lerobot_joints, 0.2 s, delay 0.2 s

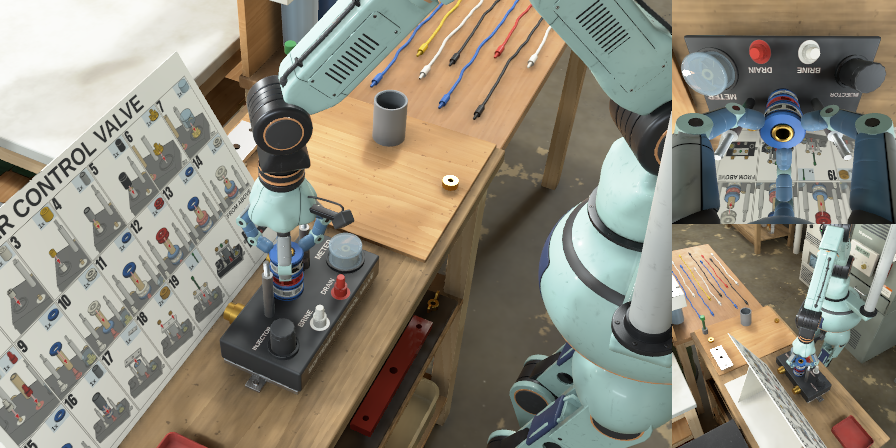R joints -35 31 103 -4 42 -22, 405 287 119, 0 0 -100, 51 86 0, 41, tips 0 -30 133, 24 14 132, -24 14 133. Torso joints 309. Base. Camera -49 1047 1067, 31 -63 -71, -89 -45 1
{"j1.pos": -34.8, "j2.pos": 30.8, "j3.pos": 102.8, "j4.pos": -4.1, "j5.pos": 42.0, "j6.pos": -21.9, "grip.pos": 29, "thumb_x.pos": 0.0, "thumb_y.pos": -30.5, "thumb_z.pos": 132.8, "index_x.pos": 24.1, "index_y.pos": 14.1, "index_z.pos": 132.3, "middle_x.pos": -23.8, "middle_y.pos": 13.8, "middle_z.pos": 132.5, "t1.pos": 309.0, "forward.pos": 0.0, "left.pos": 0.0, "turn_left.pos": 0.0}

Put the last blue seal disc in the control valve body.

{"j1.pos": -34.8, "j2.pos": 30.8, "j3.pos": 102.8, "j4.pos": -4.1, "j5.pos": 42.0, "j6.pos": -21.9, "grip.pos": 55, "thumb_x.pos": 0.0, "thumb_y.pos": -57.5, "thumb_z.pos": 147.8, "index_x.pos": 50.3, "index_y.pos": 29.2, "index_z.pos": 148.7, "middle_x.pos": -49.8, "middle_y.pos": 28.9, "middle_z.pos": 148.6, "t1.pos": 309.0, "forward.pos": 0.0, "left.pos": 0.0, "turn_left.pos": 0.0}
